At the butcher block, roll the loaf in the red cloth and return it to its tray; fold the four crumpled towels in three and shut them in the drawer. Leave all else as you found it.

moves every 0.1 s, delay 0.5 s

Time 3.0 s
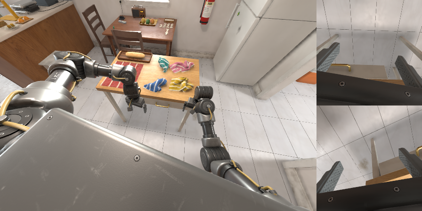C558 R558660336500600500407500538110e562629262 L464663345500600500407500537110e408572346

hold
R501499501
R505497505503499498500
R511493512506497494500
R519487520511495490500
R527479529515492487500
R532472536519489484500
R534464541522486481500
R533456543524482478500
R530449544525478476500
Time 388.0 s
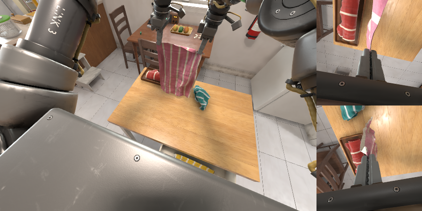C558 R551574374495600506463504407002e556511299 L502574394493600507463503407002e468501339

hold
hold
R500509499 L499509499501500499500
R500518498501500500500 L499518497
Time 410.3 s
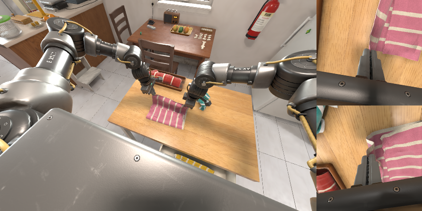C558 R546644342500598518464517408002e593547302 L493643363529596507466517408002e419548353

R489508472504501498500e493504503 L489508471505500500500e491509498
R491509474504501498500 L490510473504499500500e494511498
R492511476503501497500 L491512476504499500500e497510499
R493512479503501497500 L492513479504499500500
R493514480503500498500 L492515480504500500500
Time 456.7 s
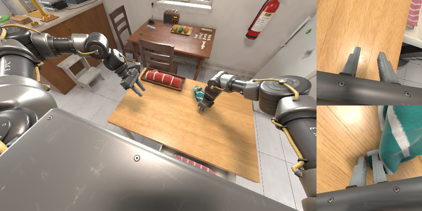C558 R580669349502600502574497567013e596565299 L478619347553582479470495405034e386546338

hold
R502503501500500500495
hold
hold
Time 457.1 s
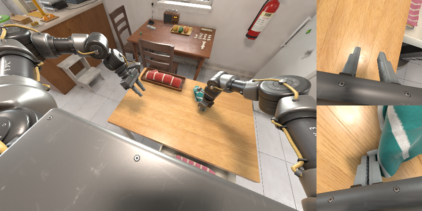C558 R581669349504600503574495567003e596565299 L478619347553582479470495405034e386546338

hold
hold
hold
hold
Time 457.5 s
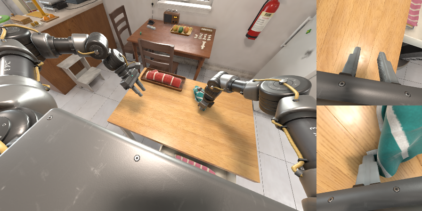C558 R581669349503600503574495567000e596565299 L478619347553582479470495405034e386546338

hold
R497503499
R492503498
R489503497
R488503496
R489503496
R490503496
R491503497
R492503497
R493503497499500501500
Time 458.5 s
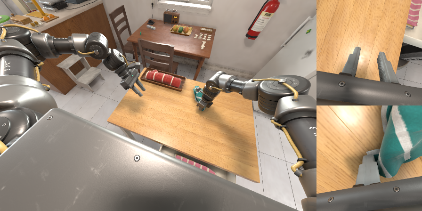C558 R578669349504600504574495567000e595565299 L478619347553582479470495405034e385546337

R495503497
R496503498
hold
hold
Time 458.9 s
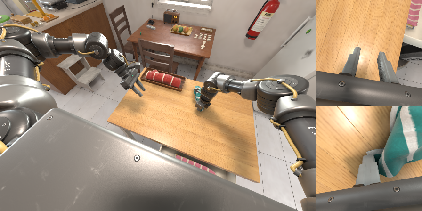C558 R575669348504600504574495567000e595565300 L478619347553582479470495405034e385546338

R499502499
R499501499499500501500
R499498499
R499495499499500501500
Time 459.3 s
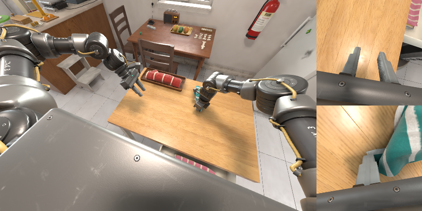C558 R573669347503600503574495567000e594565300 L478619347553582479470495405034e386546337

R500491500
R500491500499500501500
R500492499499500501510
R499495499
R499497499500500500520
R498498498
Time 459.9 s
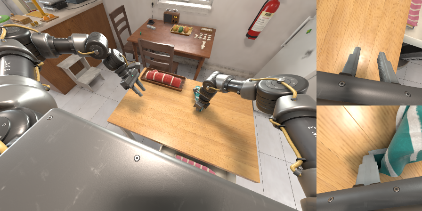C558 R573668347503600502574497567000e594564300 L478619347553582479470495405034e385546337

R498499497500500500510
R498499497
hold
R499500499
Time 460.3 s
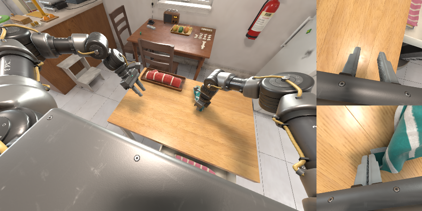C558 R573665347502600501574498567009e595562300 L478619347553582479470495405034e385546337

hold
hold
R501500502502500498492
R503500505504501496485
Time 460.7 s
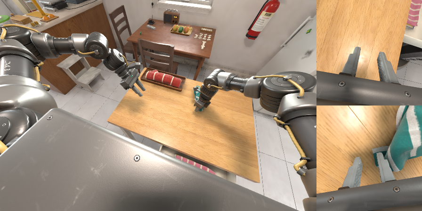C558 R572665346502600501574498567030e595562300 L478619347553582479470495405034e385546337

R504500507505501495500
R504501507505501495479
R503502506504500495500
R503502505504500495493
R503502504505501495500
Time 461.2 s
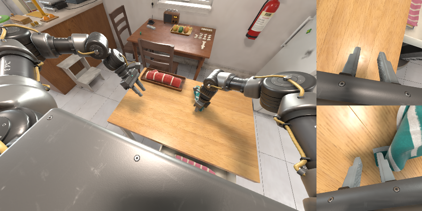C558 R572665346503600503574496567030e595562300 L478619347553582479470495405034e385546337

R503502503505501495500
R502504502
R502505502
R502507501
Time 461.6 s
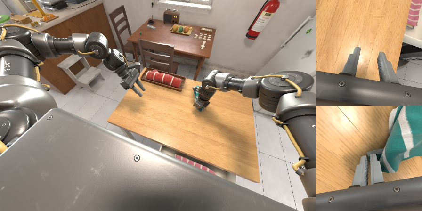C558 R573665349510599508574487566000e594562300 L478619347553582479470495405034e385546337

R502507501
R501506501
R501505501
hold
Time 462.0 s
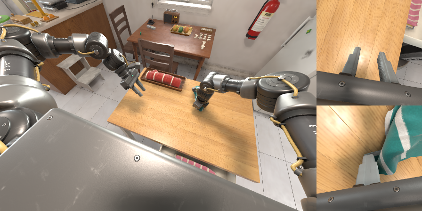C558 R574667350515598513574480565000e593563301 L478619347553582479470495405034e385546337

R500504500500500500510
R502503501501500498509
R503503502502500497515
R503503502
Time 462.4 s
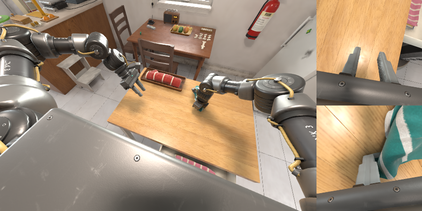C558 R575669351515598513574480564000e592564301 L478619347553582479470495405034e385546337

R503503502500500501512
R503504502498500503500
R503504502497500504508
R504504503497500504500
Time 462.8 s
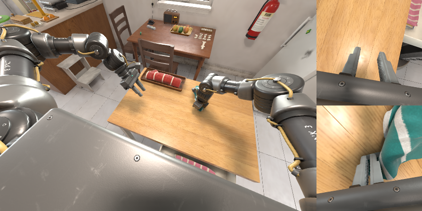C558 R575668351517598514574478564008e592564301 L478619347553582479470495405034e386546338

R504505502497500504506
R505504503497500504500
R504504502497500503505
R504504503497500503500
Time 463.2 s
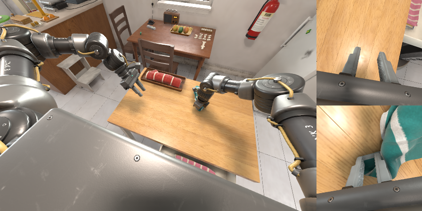C557 R577668352516598514574479564028e592564301 L478619347553582479470495405034e386546338

R503504502497500503500
R503504502498500502500
hold
hold
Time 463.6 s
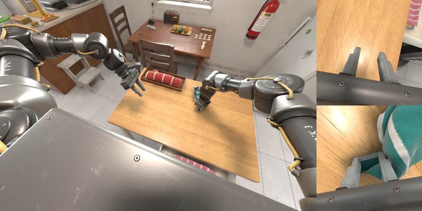C558 R578668353510599510575486565040e592565301 L478619347553582479470495405034e386546338

R501503500
hold
hold
R502504500499500501500
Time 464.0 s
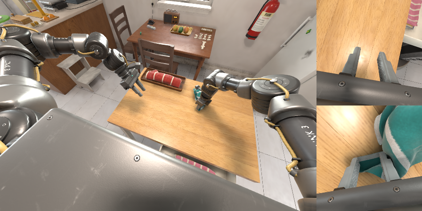C558 R578668354506600506575491565040e591566301 L478619347553582479470495405034e386546338

R502505500497500503500
R502505500496500504500
R501505500496500504500
R501504501497500503500
R500503502
R498503503
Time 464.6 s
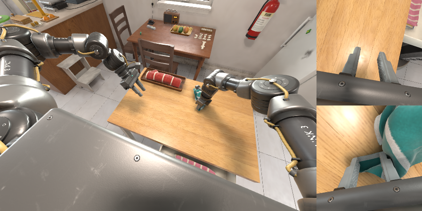C558 R578669354505600505575493566040e591566301 L478619347553582479470495405034e386546338

R497504503
R496503503
R496503502
R497503501500499501495
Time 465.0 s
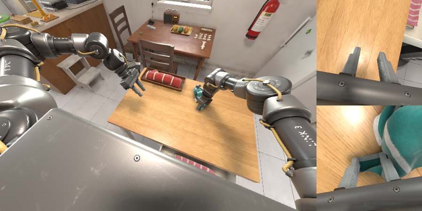C558 R579669354500600500576500566040e587568302 L478619347553582479470495405034e386546338

R497503500
R498503500500500501495
hold
hold
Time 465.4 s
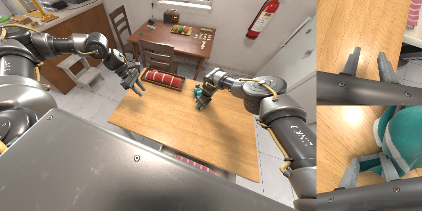C558 R578669355501600500576499565040e585568302 L478619347553582479470495405034e386546338

hold
R498503499499499501495
hold
R498503500500500501495
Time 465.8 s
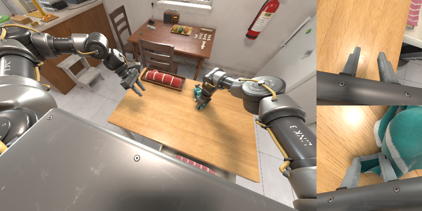C558 R577669356501600501575499566035e585568302 L478619347553582479470495405034e385546338

hold
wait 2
R498503499499499501494
hold
hold
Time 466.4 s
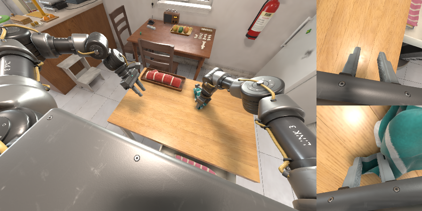C558 R577669356501600500575499566031e585568302 L478619347553582479470495405034e386546338

hold
hold
hold
R498503499500500501495
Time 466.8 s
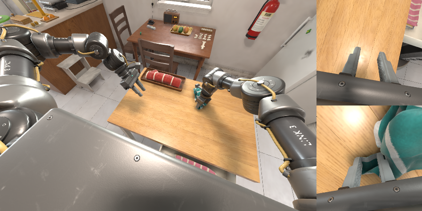C558 R577669356501600500575499566030e585568302 L478619347553582479470495405034e385546338

hold
hold
hold
R498503499499500501495
hold
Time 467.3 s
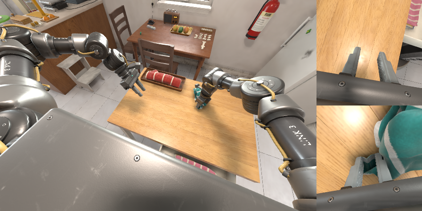C558 R577669356501600500575499566020e584568302 L478619347553582479470495405034e385546338

hold
hold
R499504499500500500495
R498504499
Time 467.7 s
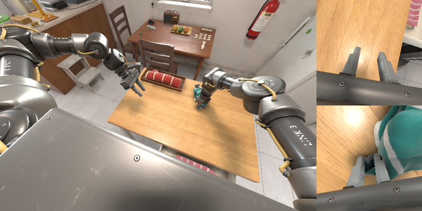C558 R577669356500600501575499566015e585568302 L478619347553582479470495405034e385546338

hold
R498503499499500501497
R498503499
hold
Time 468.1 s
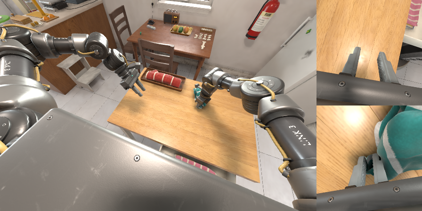C558 R577669356500600500575499566010e584568302 L478619347553582479470495405034e386546338

hold
R499503499500500501495
hold
R499503499
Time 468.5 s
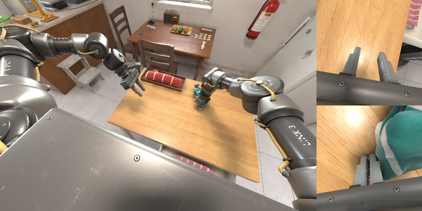C558 R576669356501600500575499566005e584568302 L478619347553582479470495405034e386546338

hold
hold
hold
hold
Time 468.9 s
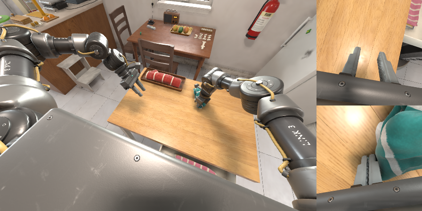C558 R576669356501600500576499566002e584568302 L478619347553582479470495405034e386546338

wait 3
R499501499
R498499499
R498495499
R499490499
R499486499
R499484499
R499480499500503500500
R499477499499505500500
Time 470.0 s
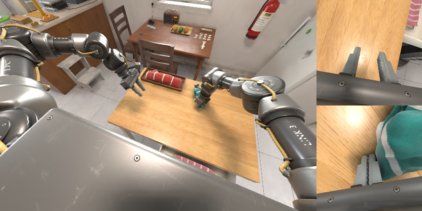C558 R576669355500600500575500566002e585568302 L478619347553582479470495405034e385546337

R498471499499507500500
R498467499500508500500
R498461499500508500500
R498458498500508500500
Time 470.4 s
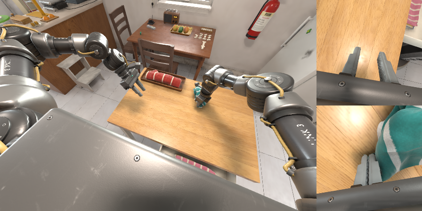C558 R575664355500600500575500566002e587564302 L478619347553582479470495405034e385546337

R498456498499508500500
R498455498500508500500
R497456498500508501500
R497456498500508501500e502467497
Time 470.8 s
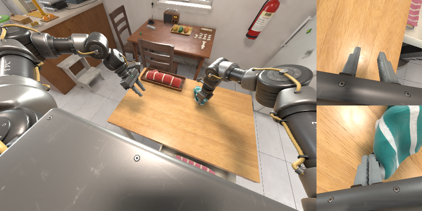C558 R574652355500600500581499558002e592554302 L478619347553582479470495405034e385546337

R497459498499510501500e499468497
R496460499499513501500e497466496
R495459498500515501500e499467494
R495458498500515501500e498465493
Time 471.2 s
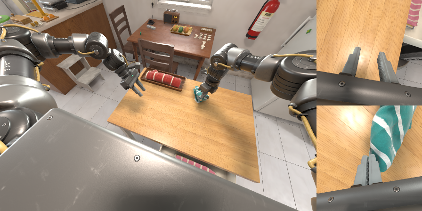C558 R574637354500600500586500550002e594546301 L478619347553582479470495405034e385546337

R495458497500514501500e497466492
R494458498500514502500e494466492
R493459498500514502500e494468491
R493460498500514501500e493472492
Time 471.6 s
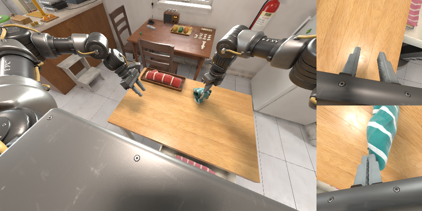C558 R572619354499600500593501536002e595530299 L478619347553582479470495405034e385546337

R493461498500515501500e492472491
R492462497500515501500e491473491
R492464497500514502500e491475492
R491466497500514502500e491476491
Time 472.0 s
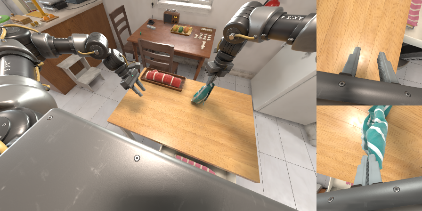C558 R570605353498600501598502520002e594520297 L478619347553582479470495405034e385546337

R490468497499515502500e488479492
R488469496498515502500e486480493
R485468495498515502500e483480494
R483467494498515501500e483480493
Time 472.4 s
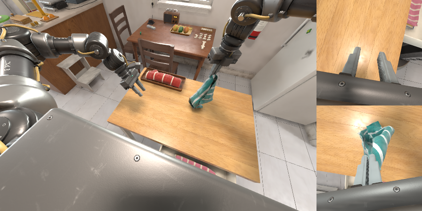C558 R568590352496600502600504501002e591509293 L478619347553582479470495405034e385546337

R481469493498515501500e481480492
R481469493498515502500e481481491
R481471493498516502500e481483491
R482474494498516502500e483485492
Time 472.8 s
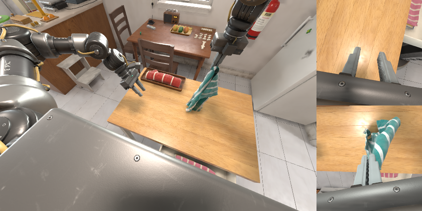C558 R563576351494600501598506479002e586499289 L478619347553582479470495405034e385546337

R484477495498515502500e485488494
R486481496498515502500e488490495
R489487497498515502500e492493496
R493491497498514502500e496495497
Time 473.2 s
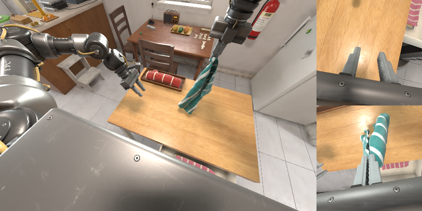C558 R557565349493600500592507462002e580493287 L478619347553582479470495405034e385546337

R497496498498509501500
R499498499499504501500
R500500500
hold
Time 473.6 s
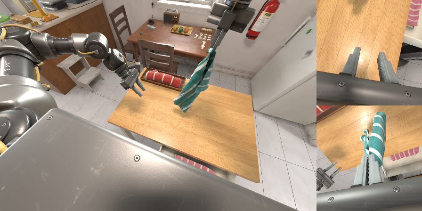C558 R550556347490600500583508444002e575488284 L478619347553582479470495405034e386546337

hold
hold
hold
hold
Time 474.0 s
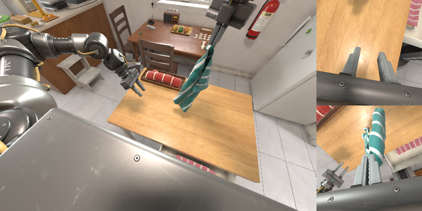C558 R548554346489599499574508434002e573487283 L478619347553582479470495405034e385546337

hold
hold
hold
hold
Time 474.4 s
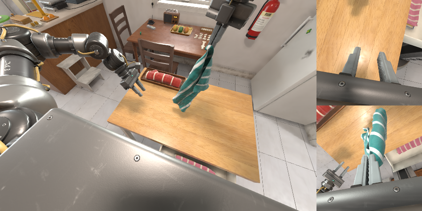C558 R548554346488599499574508433002e573487283 L478619347553582479470495405034e385546337

hold
hold
hold
hold
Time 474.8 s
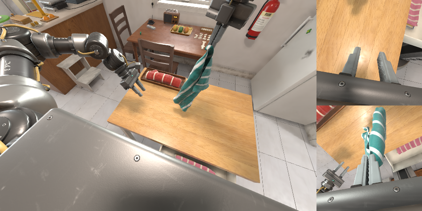C558 R548554346488599499574508434002e573487283 L478619347553582479470495405034e385546337

R500504501500503500500 L513495497500498497500
R501508501500505500500 L525490494500497495500
R501511502501507500500 L533487492499496493500
R502511502501507500500 L534487493499496493500
